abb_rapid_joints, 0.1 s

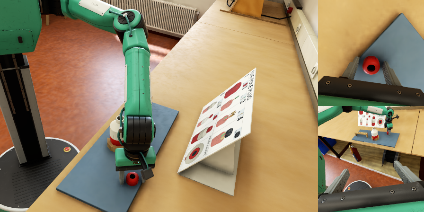R joints 17 71 17 140 -60 70 -12, 370 -233 366, 27 80 -54, 94 -34 -4, 110. L joints 92 24 -122 52 -68 66 5, 769 274 24, 0 -1 -100, -32 -95 0, 57. Torso joints 771. Camera 1153 49 652, -65 47 -60, 50 86 13
T_ROB_R: MoveAbsJ [17.2,70.9,16.8,140.0,-60.0,70.2,-11.7], vmax, fine, tool0;
T_ROB_R: g_MoveTo 110.0;
T_ROB_L: MoveAbsJ [91.9,23.8,-122.1,52.3,-67.9,66.4,4.7], vmax, fine, tool0;
T_ROB_L: g_MoveTo 57.4;
Set_torso [771.3];

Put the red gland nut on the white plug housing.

T_ROB_R: MoveAbsJ [17.4,71.0,16.5,139.9,-60.0,70.0,-11.7], vmax, fine, tool0;
T_ROB_L: MoveAbsJ [91.7,23.7,-122.1,52.2,-68.0,66.3,4.7], vmax, fine, tool0;
T_ROB_L: g_MoveTo 17.4;
